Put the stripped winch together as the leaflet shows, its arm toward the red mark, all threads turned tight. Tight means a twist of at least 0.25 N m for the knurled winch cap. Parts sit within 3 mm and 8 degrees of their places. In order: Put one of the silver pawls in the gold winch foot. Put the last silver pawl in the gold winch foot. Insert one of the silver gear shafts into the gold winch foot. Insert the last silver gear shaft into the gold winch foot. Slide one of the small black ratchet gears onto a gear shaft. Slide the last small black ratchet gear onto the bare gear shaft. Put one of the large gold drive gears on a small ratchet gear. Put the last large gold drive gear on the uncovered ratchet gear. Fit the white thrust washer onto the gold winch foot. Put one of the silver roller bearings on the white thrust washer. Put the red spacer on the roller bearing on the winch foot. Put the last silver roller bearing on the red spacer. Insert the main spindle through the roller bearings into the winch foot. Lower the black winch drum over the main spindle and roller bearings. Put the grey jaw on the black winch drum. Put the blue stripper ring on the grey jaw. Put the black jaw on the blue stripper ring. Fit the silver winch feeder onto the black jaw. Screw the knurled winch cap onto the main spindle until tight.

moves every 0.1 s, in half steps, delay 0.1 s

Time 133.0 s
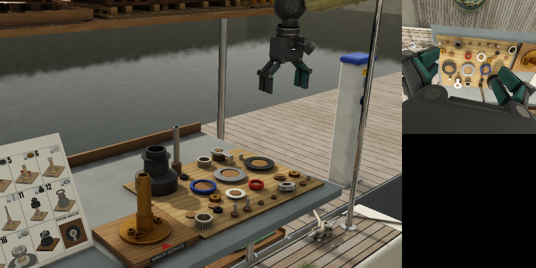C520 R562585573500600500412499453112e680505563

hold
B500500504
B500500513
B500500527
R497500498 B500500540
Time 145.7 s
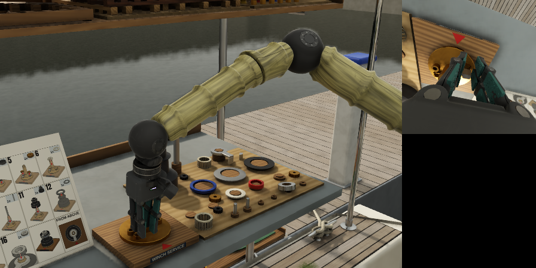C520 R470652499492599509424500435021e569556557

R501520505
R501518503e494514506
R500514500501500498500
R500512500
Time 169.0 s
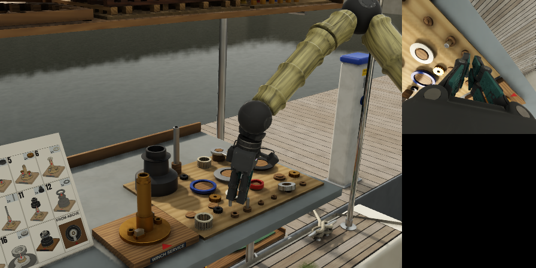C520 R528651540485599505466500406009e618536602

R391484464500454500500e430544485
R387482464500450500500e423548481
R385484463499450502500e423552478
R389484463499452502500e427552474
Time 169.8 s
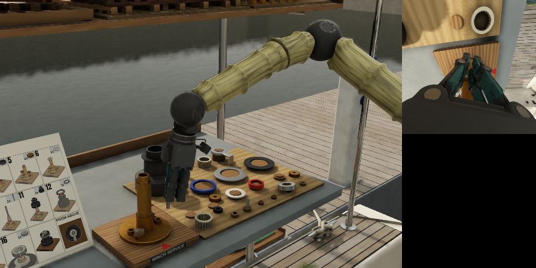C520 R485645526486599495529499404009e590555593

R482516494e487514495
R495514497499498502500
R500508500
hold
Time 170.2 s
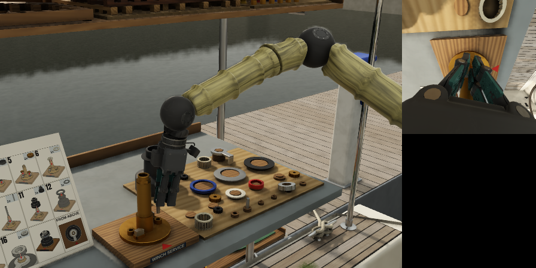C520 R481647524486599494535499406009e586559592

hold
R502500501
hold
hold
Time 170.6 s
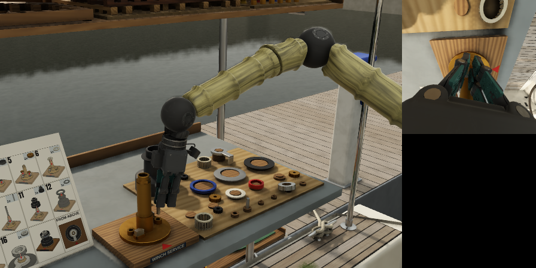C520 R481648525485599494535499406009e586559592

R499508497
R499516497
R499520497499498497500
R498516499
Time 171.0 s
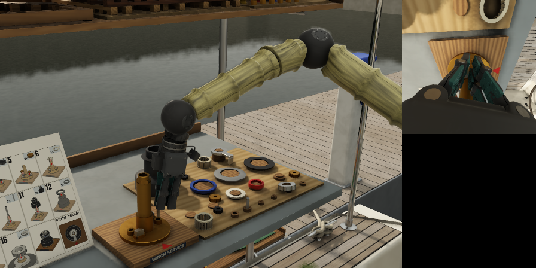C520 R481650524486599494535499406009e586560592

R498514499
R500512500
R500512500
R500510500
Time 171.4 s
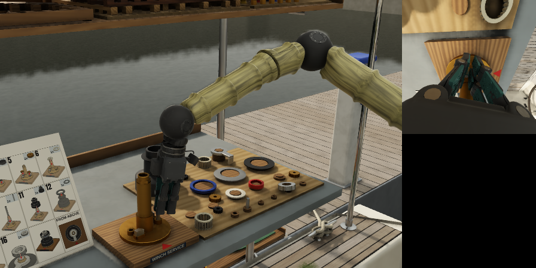C520 R481653524486599493536499407009e584561592

hold
hold
R501500498500502500508
hold
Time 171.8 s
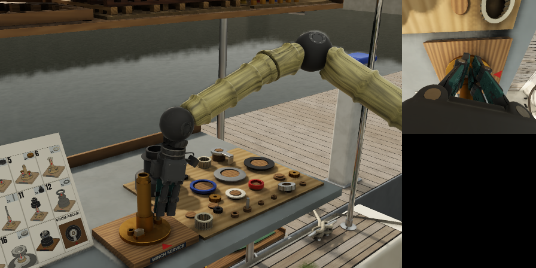C520 R481654524486599493535499407009e584562592

R500500500500500500500
hold
hold
hold
R501484498
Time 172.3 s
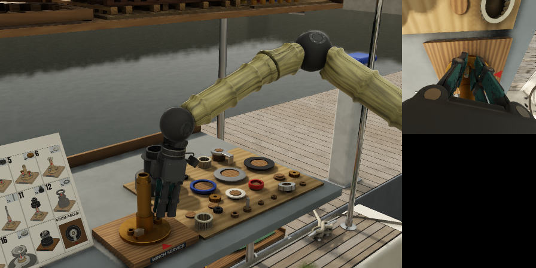C520 R481654524486599493535499406017e584562592

R503470499e507492504
R511460504500496500500e515488511
R524462510501492498509e523484516
R550476522502484497500e537486531
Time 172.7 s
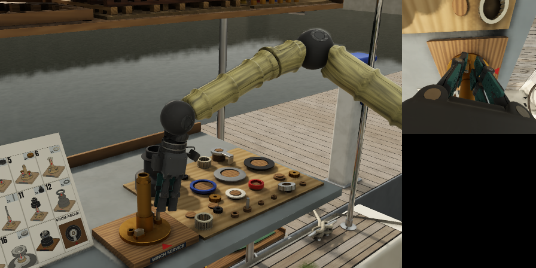C520 R482649525486599493536499407017e586560593

R577494531503474495500e550494550
R604502544504466493500e565496563
R622506553508462491500e577496570
R630506555508460491500e584498570
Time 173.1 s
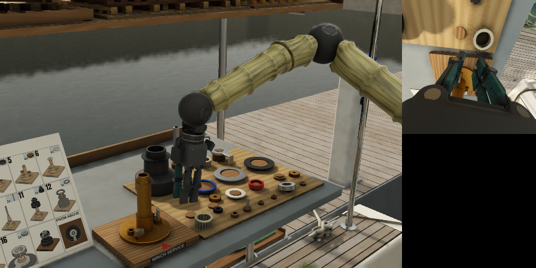C520 R497646531491599494552499415026e597557602

R627506553508460491500e586500566
R615506548507462492500e581502556
R599506544507468492500e572504547
R571510532506478494500e551506532
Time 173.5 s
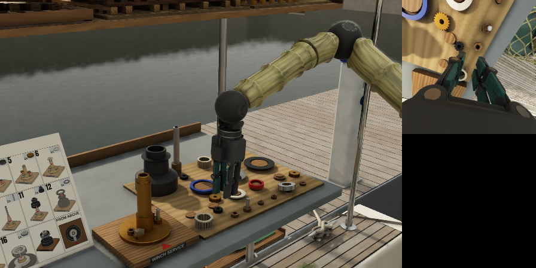C520 R524648542497600497574500433026e615557617

R547516518505484496500e529508522
R524520510
R508520502
hold
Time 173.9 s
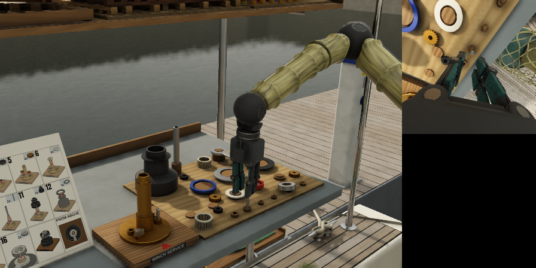C520 R535651547499600500582501443026e623559622

R500504500
hold
R500500500
R499502497
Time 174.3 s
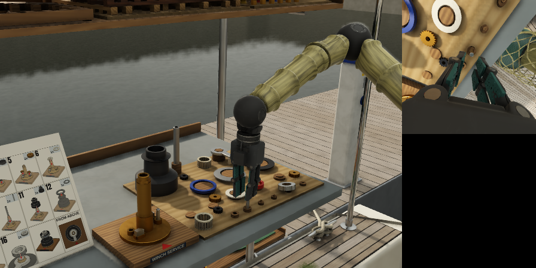C520 R536652548500600500582500443026e623559622

R501510498
R503520499
R502526501500498500500
R500528500
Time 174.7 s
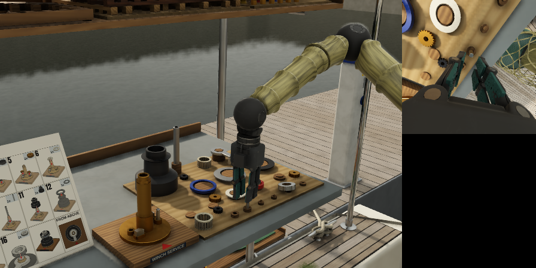C520 R536655547500600500582500443026e622560622

R498522499500500500500
R499516497
R500508500
hold
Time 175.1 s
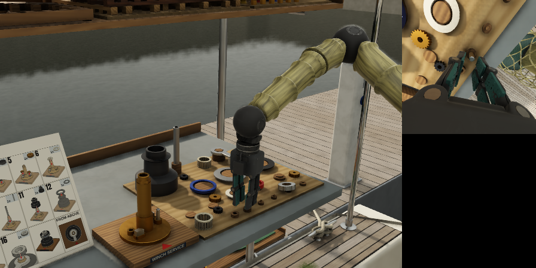C520 R536660547500600500582500443026e621561622

R502500501
R501500498500500500482
Re500506504
hold
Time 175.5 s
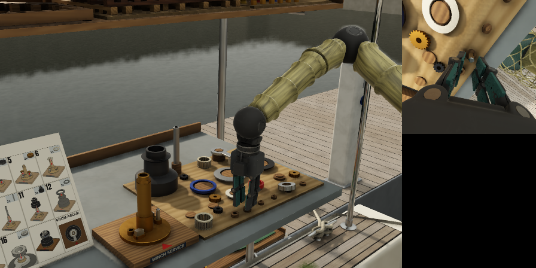C520 R536660548500600500582500443025e621561622

hold
R500500500
R500500500500500500497
hold
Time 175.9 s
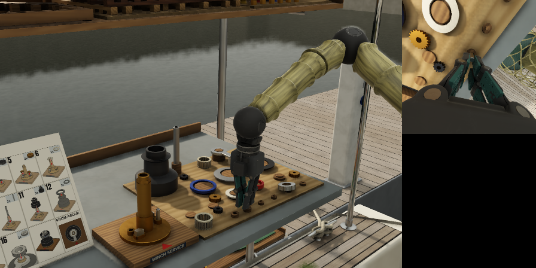C520 R536660547500600500582500443009e620562623

hold
R500488500
R498474499
R499462495
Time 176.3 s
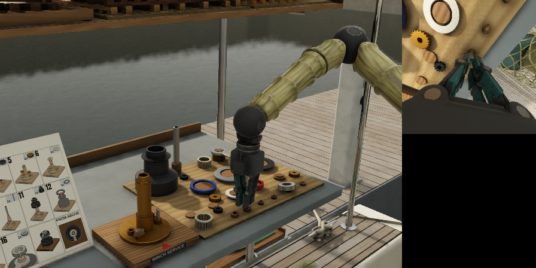C520 R536658548500600500582500443009e621562623

R494460487
R479464469500496500500e481488482
R464474447500494500500e455490467
R446480422501492498500e427486446
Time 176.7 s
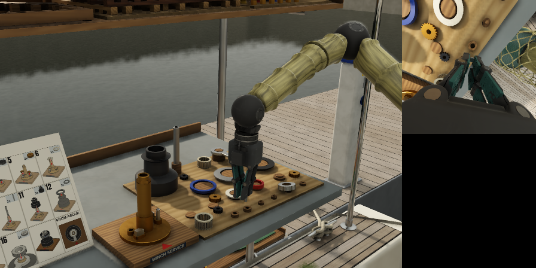C520 R533650543500600500583500445009e620558620

R433478404500490500500e411486430
R427478391500488500500e406490422
R425480390500488500500e408494416
R425480390499488502500e412498412
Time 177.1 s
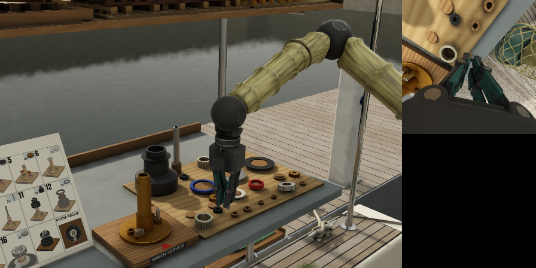C520 R518646522501600500587500451009e602556606

R424480391499488502500e418500411
R424478391499488502500e420504407
R420478395499488502500e425510406
R412480416499488502500e433518412
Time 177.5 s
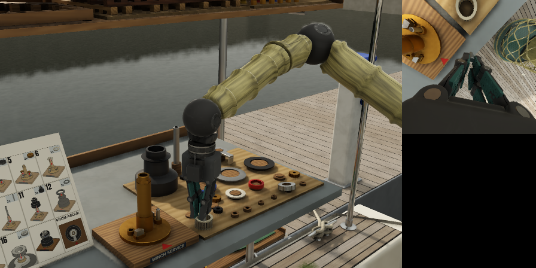C520 R502641499501600500591500459009e584556586

R404480446499488502500e442526425
R395484490499490502500e452532444
R387486527499492502500e460538461
R388490553499492502500e468540472
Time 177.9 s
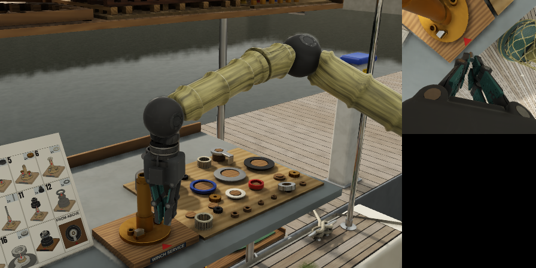C520 R480637490501600500594499467009e571561569

R398498563e472540477
R421514556501496503500e477538484
R446530541e480534491
R470542529
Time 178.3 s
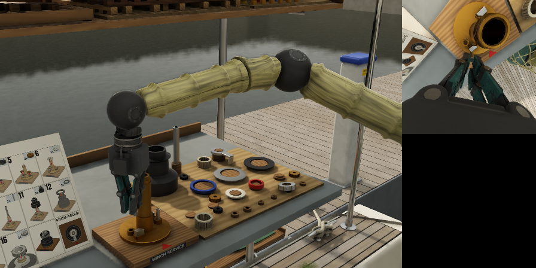C520 R461638501501600499596499471009e564570563

R484544519
R493536508
R499522502
R500510500
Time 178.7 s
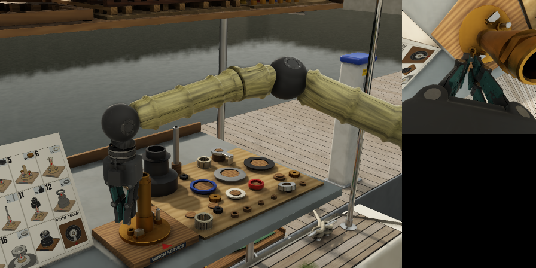C520 R458647504500600499596500471009e562575563

hold
hold
hold
R503506502501500498500
R507512504
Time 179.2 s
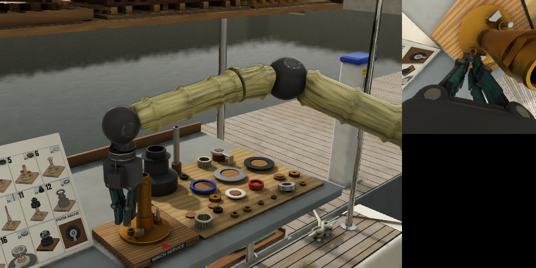C520 R458648504500600500596500471009e561575563

R506516501
R502514501
R500512500
R500512500e495512501
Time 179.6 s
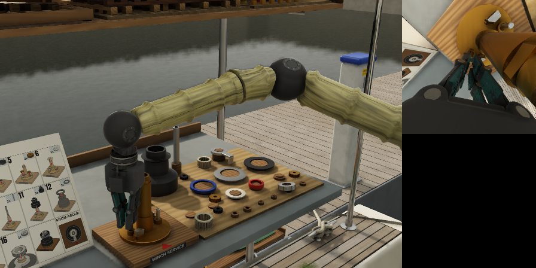C520 R459651504501600500596499471009e561576564

R500512500e495514504
R500510500
hold
hold
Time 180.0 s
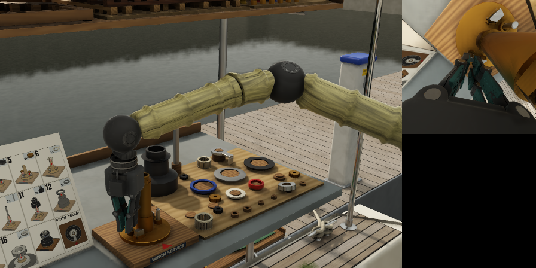C520 R459653504501600500596499471009e561578564

hold
R502500501500500500508
hold
hold
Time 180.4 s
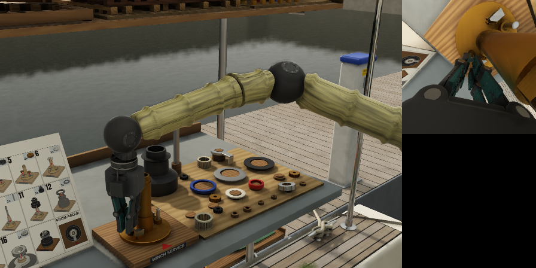C520 R459653504501600500596499471013e561578565

hold
hold
hold
hold
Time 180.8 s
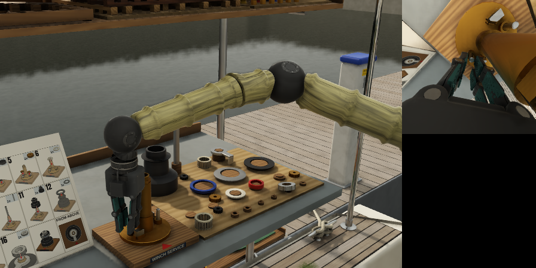C520 R459653505501600500596499471017e561578565

hold
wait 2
R500486500
R500468500
R501438498
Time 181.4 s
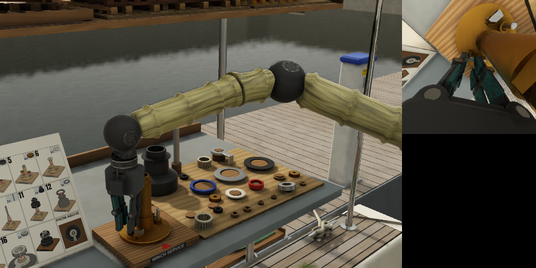C520 R459651505501600500596499471017e561578565

R501418498e508468491
R500402500e511462488
R503400502499504497500e513460486
R510398506500514500500e518452492
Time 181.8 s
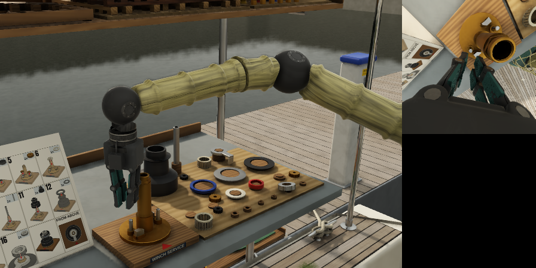C520 R459633505501600500596499471017e563571563

R519402511500528500525e527448502
R534412522500548500500e536446518
R543430530499566502500
R552460535497578501500
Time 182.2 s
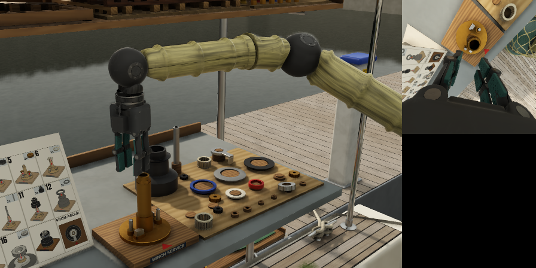C520 R464613508500600499584499446042e569559564

R557486538497584501500
R559518539499588502500e556458551
R558542540499588502500e552468549
R556558542499588502500e552468542
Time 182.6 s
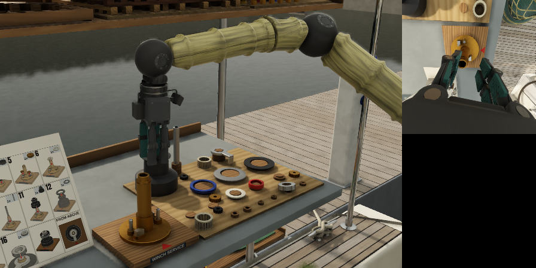C520 R476613516498600499535500406042e581548573

R558562540501588503500e549466531
R559562539501586503500e547464523
R559562539501586503500e544462512
R558562540502588501500e538462502
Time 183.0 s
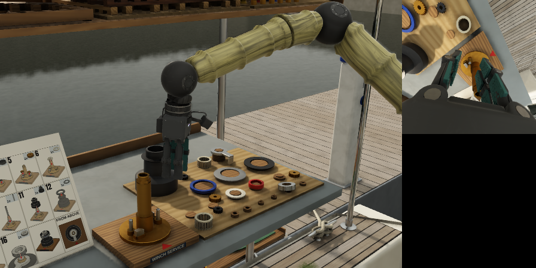C520 R489627525495600501471499404042e592540581

R558564540502588501500e534462494
R557562538502588501500e529462487
R557562538502588501500e525464477
R559562539503586499500e519466472
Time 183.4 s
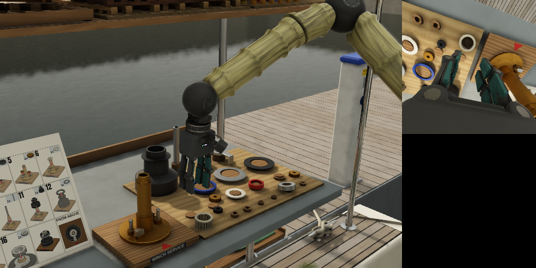C520 R501640534496600505418499442042e600532580

R557560538503584499500e514468469
R548552533503574499500e507474467
R539544528503560499500e502482469
R528538519503542499500e497490477
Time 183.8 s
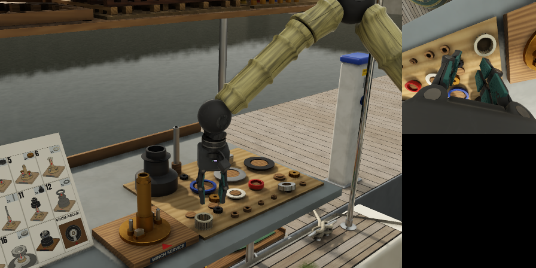C520 R513653542500600508400500497042e603525574

R517534510500528500500
R509528505500514500500
R503518502
R500508500
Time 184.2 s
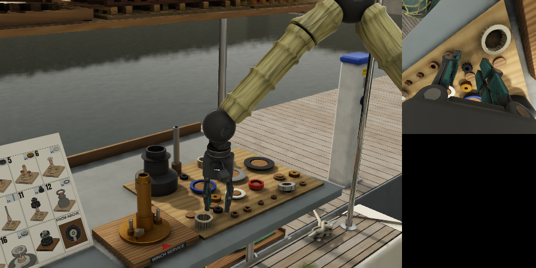C520 R516660544501600508401500516042e602524570

R499502497
hold
hold
R498510499
R497522498
